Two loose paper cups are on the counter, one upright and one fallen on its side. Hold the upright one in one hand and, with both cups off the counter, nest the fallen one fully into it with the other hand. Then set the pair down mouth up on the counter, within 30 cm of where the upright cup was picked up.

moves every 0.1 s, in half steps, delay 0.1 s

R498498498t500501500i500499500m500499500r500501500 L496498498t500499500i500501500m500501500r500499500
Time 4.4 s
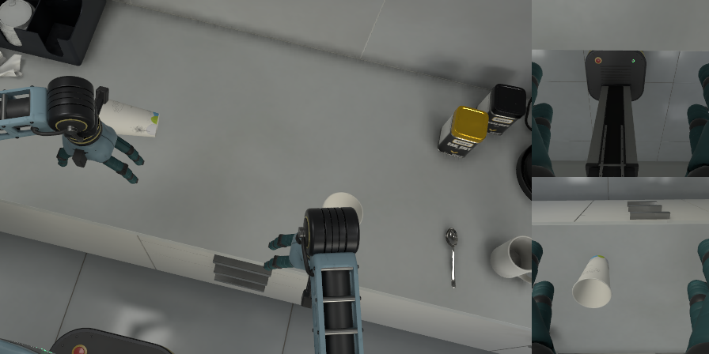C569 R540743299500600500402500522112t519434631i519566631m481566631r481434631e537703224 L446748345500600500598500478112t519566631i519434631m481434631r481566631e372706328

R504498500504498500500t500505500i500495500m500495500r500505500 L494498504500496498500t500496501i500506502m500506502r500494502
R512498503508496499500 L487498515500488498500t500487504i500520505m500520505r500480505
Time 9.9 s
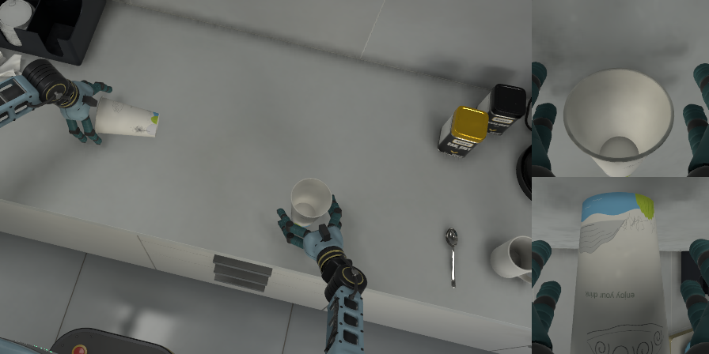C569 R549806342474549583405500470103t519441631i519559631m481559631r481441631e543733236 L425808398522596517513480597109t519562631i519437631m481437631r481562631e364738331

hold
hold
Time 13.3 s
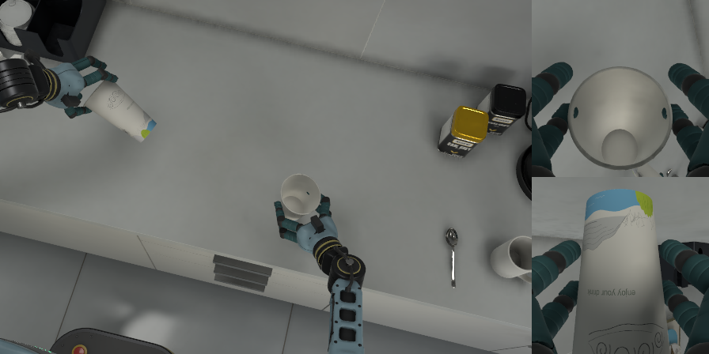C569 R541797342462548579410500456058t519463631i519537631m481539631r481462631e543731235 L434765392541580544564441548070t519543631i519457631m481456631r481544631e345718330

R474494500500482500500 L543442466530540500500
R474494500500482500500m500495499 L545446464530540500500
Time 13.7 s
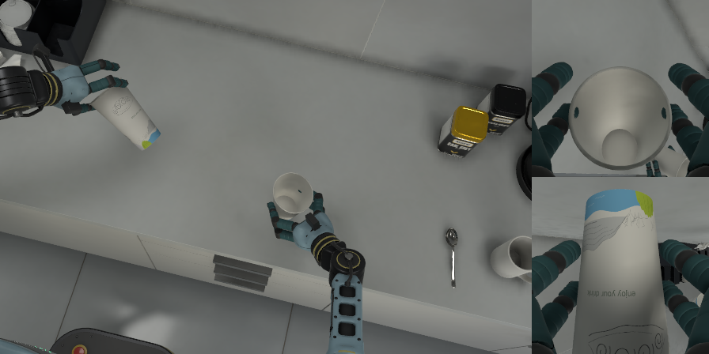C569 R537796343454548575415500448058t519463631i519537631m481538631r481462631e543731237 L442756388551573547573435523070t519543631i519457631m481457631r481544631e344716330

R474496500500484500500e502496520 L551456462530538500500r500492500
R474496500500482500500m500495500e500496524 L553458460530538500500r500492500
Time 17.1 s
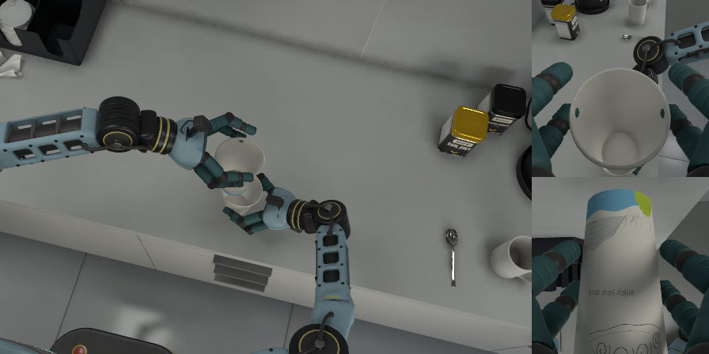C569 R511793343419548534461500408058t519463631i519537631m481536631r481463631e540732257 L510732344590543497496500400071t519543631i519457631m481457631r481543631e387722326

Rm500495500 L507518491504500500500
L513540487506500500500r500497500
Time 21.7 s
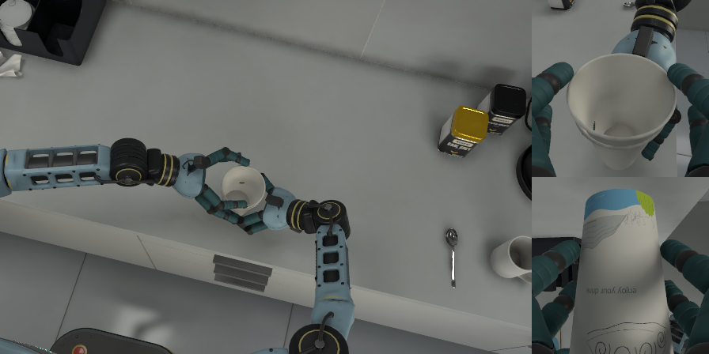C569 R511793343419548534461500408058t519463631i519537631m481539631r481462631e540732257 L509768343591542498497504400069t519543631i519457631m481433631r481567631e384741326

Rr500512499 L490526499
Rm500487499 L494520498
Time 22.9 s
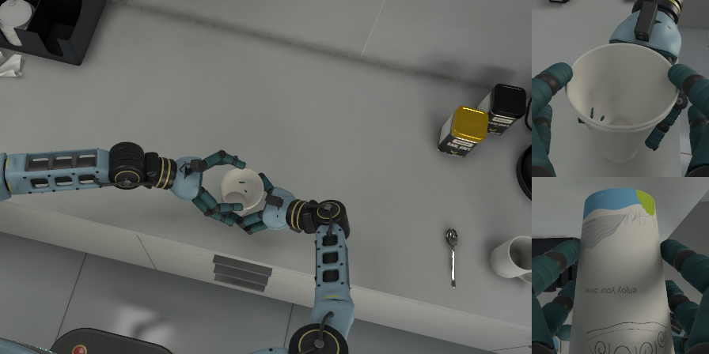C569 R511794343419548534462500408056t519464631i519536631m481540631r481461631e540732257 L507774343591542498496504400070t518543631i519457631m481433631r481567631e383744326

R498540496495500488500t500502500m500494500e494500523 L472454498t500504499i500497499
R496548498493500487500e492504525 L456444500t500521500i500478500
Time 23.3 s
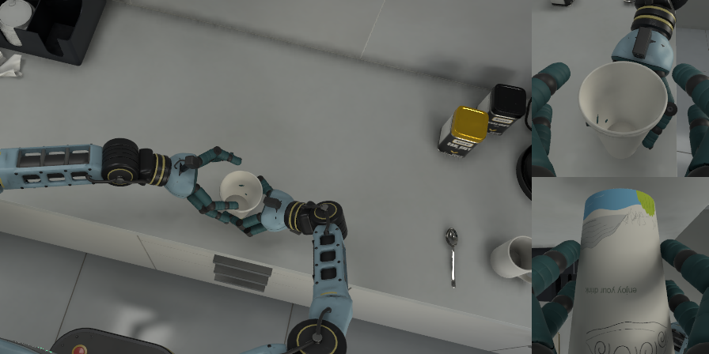C569 R511799343422553533462500408057t519464631i519537631m481540631r481461631e540732259 L504768343591542499497504400082t519550631i519452631m481433631r481566631e379740328

R498528496i500493499m500490499r500510499 L418466499
R498518496t500504500i500495499m500492499r500508499 L418472499
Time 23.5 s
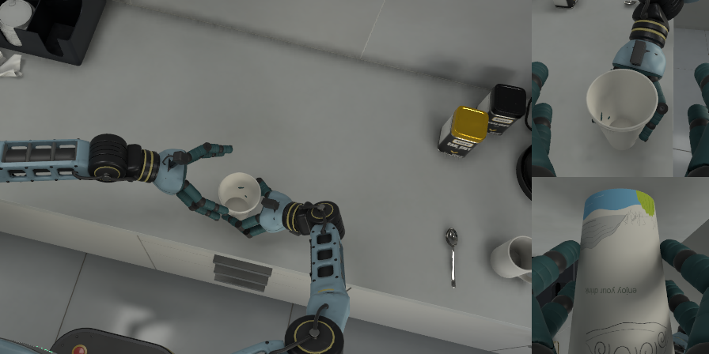C569 R511803343423555532462500408056t519464631i519536631m481539631r481461631e539733261 L499765344591542499497504400112t519565631i519436631m481433631r481566631e373737330

R498508498t500503501i500496500m500494500r500506500 L428478498
R498504498t500502500i500497500m500495500r500505500 L442484497
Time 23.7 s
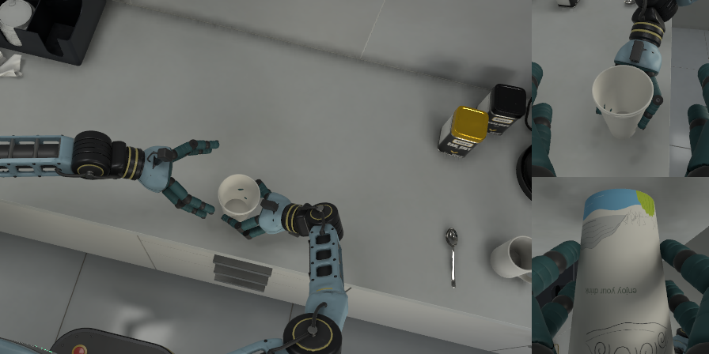C569 R511805343423555532462500408056t519464630i519536631m481539631r481461631e539734261 L494763344591542499497504400112t519566631i519434631m481433631r481566631e366735331

Rt500501500i500498500m500496500r500504500 L464490497
hold
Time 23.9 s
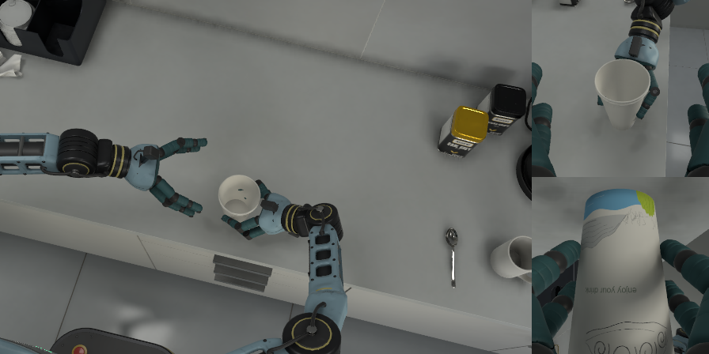C569 R511805343423555532462500408057t519464631i519537631m481540631r481461631e539734262 L487761344591542499497504400112t519566631i519434631m481433631r481566631e361734332

Rt500502500i500496500m500494500r500506500 L492498497
Rt500503500i500495500m500492500r500508500
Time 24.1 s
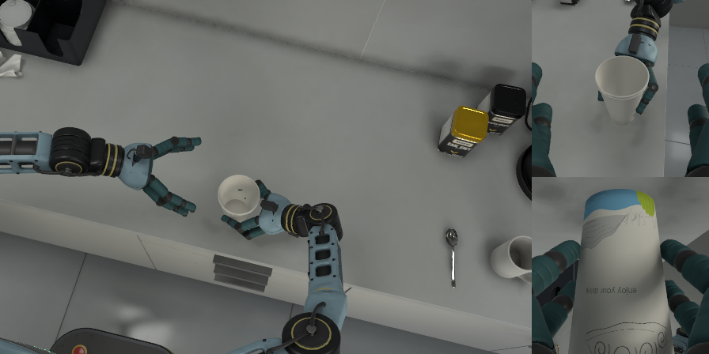C569 R511806343423555532462500408057t519464631i519537631m481540631r481461631e539734262 L485760344591542499497504400112t519566631i519434631m481433631r481566631e359734332

Rt500504500i500494500m500491500r500509500
hold
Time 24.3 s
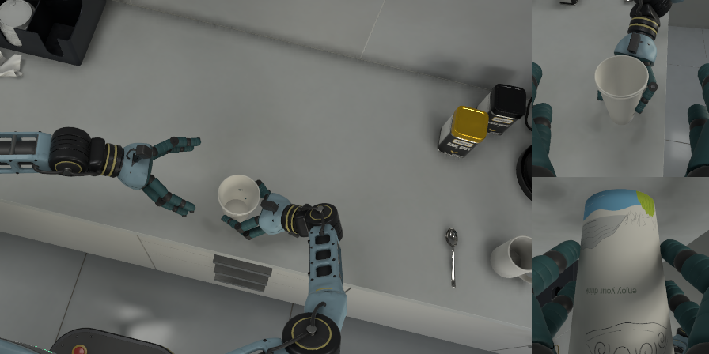C569 R511806343423555532462500408057t519464631i519536631m481540631r481461631e539734262 L485760344591542498496504400112t519566631i519434631m481433631r481566631e359734332

Rm500493500r500507500
Rt500502500i500497500m500496500r500504500
Rt500499500i500501500m500500499r500500499
Rt500498500i500502500m500502500r500498500
Rt500495500i500504500m500504500r500496500
R498498498t500488500i500512500m500510500r500490500
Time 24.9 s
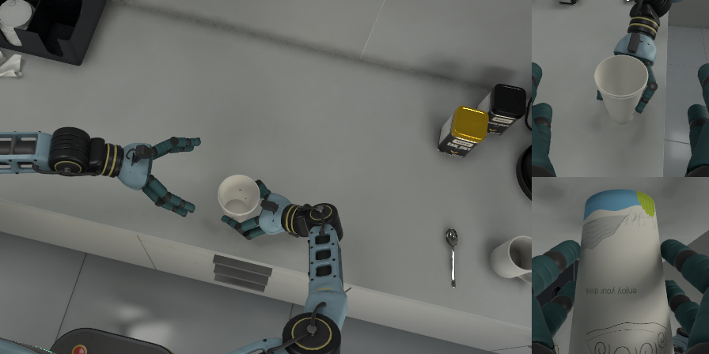C569 R511806343423555532462500408059t519463631i519537631m481541631r481460631e539734262 L485760344591542498496504400112t519566631i519434631m481433631r481566631e359734332

Rt500478500i500522500m500521500r500478500
Rt500482500i500519500m500516500r500484500
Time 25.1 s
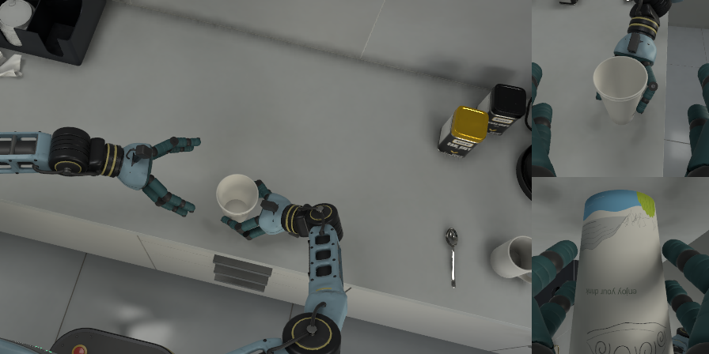C569 R511806343423555532462500408066t519458631i519541631m481544631r481457631e539734262 L485760344591542498496504400112t519566631i519434631m481433631r481566631e359734332

hold
hold
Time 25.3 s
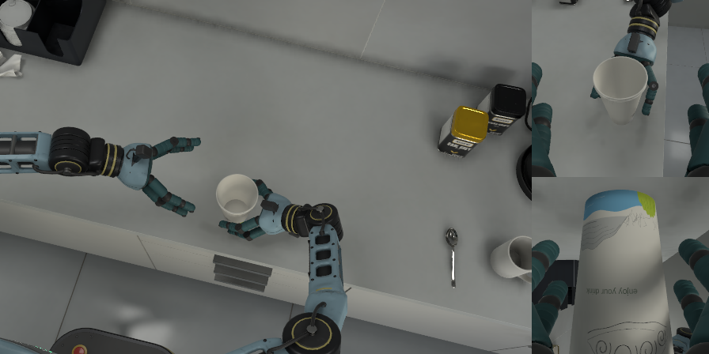C569 R511806343423555532462500408095t519444632i519555632m481557632r481443632e539734262 L485760344591542498496504400112t519566631i519434631m481433631r481566631e359734332

hold
hold
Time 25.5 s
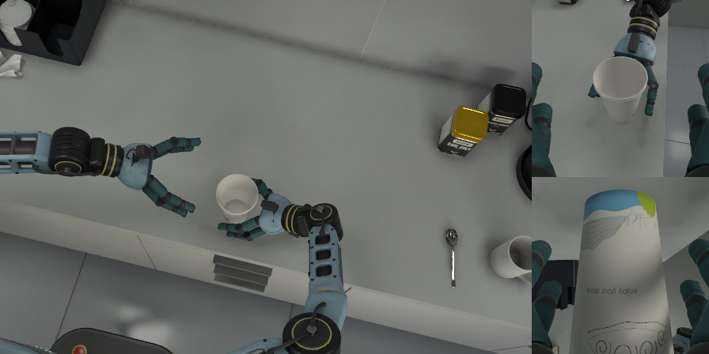C569 R511806343423555532462500408103t519441631i519559631m481559631r481441631e539734262 L485760344591542498496504400112t519566631i519434631m481433631r481566631e359734332

hold
R500498498
hold
R507496493
R523494486
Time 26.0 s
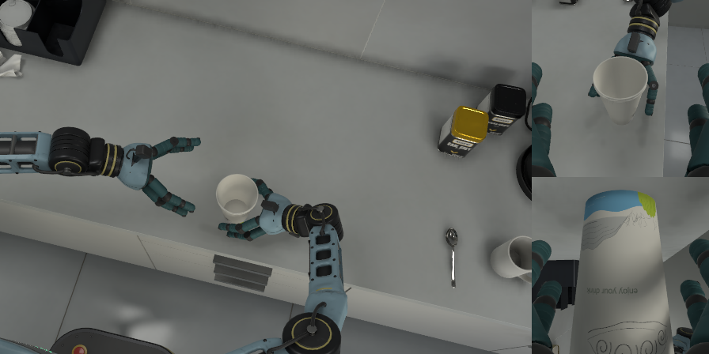C569 R511806343423555532462500408103t519441631i519559631m481559631r481441631e539734262 L485760344591542498496504400112t519566631i519434631m481433631r481566631e359734332

R546488476
R568482468
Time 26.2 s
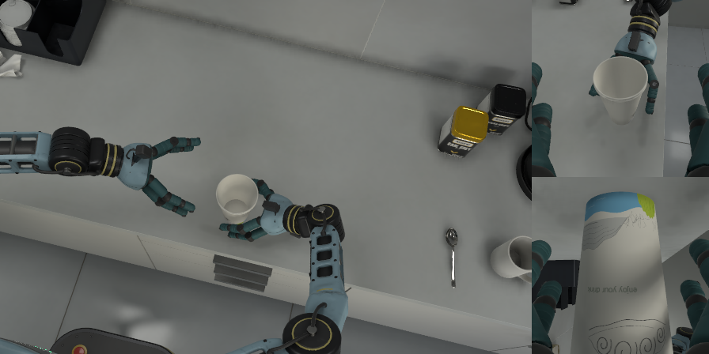C569 R512805343423555532462500408103t519441631i519559631m481560631r481441631e539734261 L485760344591542498496504400112t519566631i519434631m481433631r481566631e359734332

R587472461
R601460456
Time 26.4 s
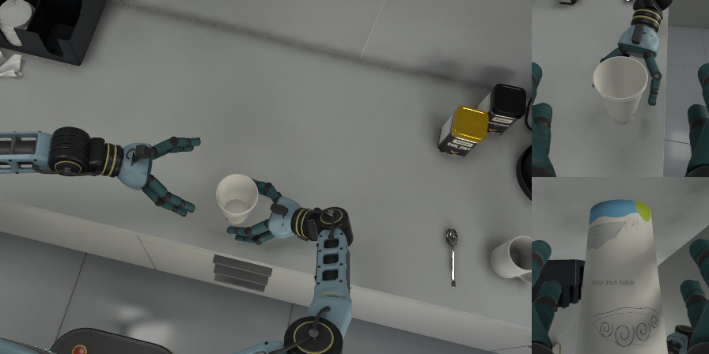C569 R517804340423555532462500408103t519441631i519559631m481560631r481441631e539734260 L485760344591542498496504400112t519566631i519434631m481433631r481566631e359734332

R597454456
R583454461
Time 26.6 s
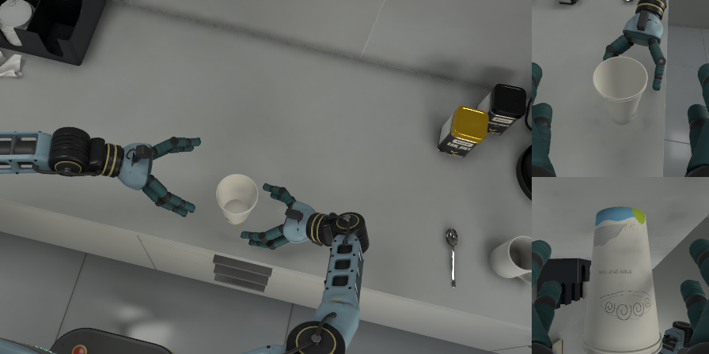C569 R525802337423555532461500408103t519441631i519559631m481560631r481441631e540734258 L485760344591542498496504400112t519566631i519434631m481433631r481566631e359734332

R556464471
R529478484
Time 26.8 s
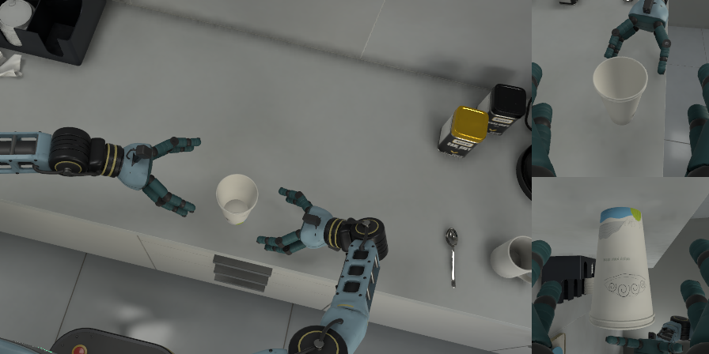C569 R533798334423555532461500408103t519441631i519559631m481560631r481441631e541733256 L485760344591542498496504400112t519566631i519434631m481433631r481566631e359734332

hold
hold
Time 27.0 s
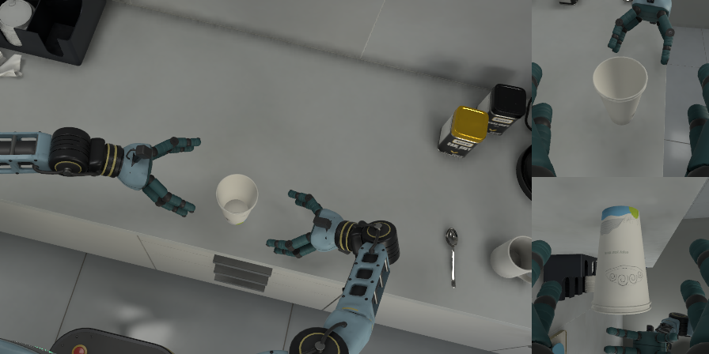C569 R537796332423555532461500408103t519441631i519559631m481560631r481441631e541733256 L485760344591542498496504400112t519566631i519434631m481433631r481566631e359734332

hold
hold
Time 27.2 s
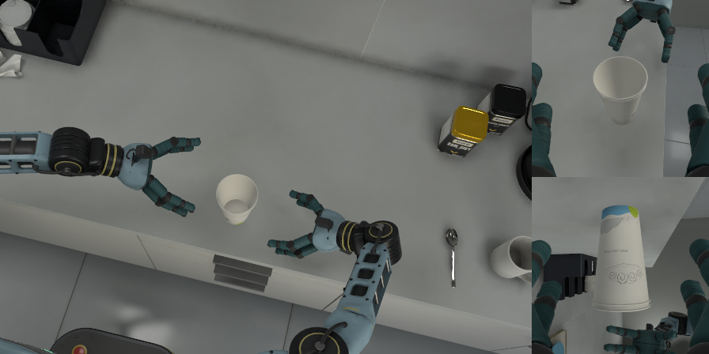C569 R537796332423555532462500408103t519441631i519559631m481560631r481441631e541733256 L485760344591542498496504400112t519566631i519434631m481433631r481566631e359734332

hold
hold
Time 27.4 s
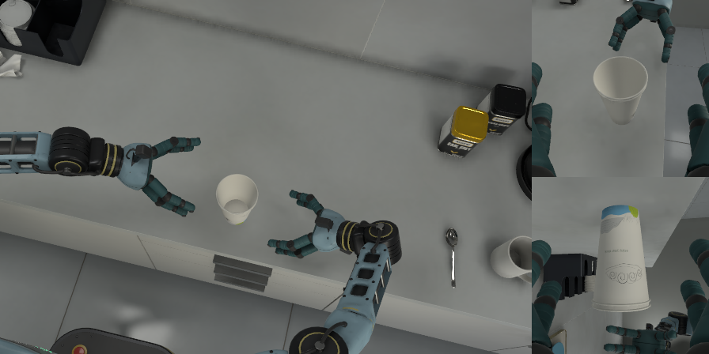C569 R537796332423555532462500408103t519441631i519559631m481560631r481441631e541733256 L485760344591542498496504400112t519566631i519434631m481433631r481566631e359734332

hold
hold
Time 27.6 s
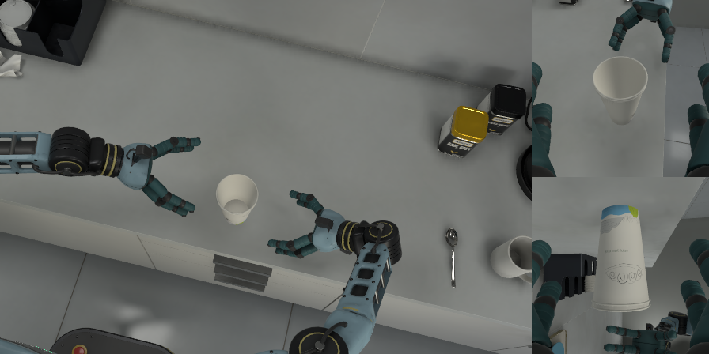C569 R537796332423555532462500408103t519441631i519559631m481560631r481441631e541733256 L485760344591542498496504400112t519566631i519434631m481433631r481566631e359734332

hold
hold
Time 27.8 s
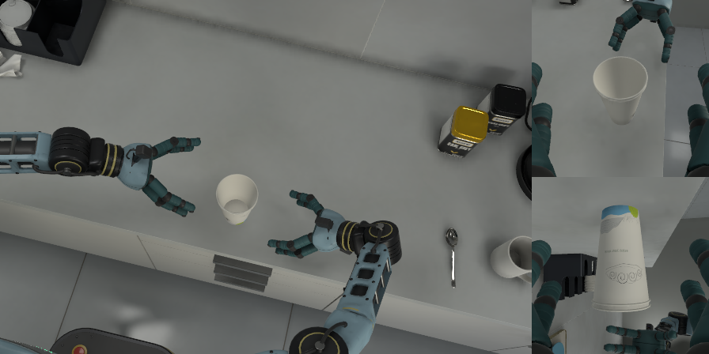C569 R537796332423555532462500408103t519441631i519559631m481560631r481441631e541733256 L485760344591542498496504400112t519566631i519434631m481433631r481566631e359734332

done
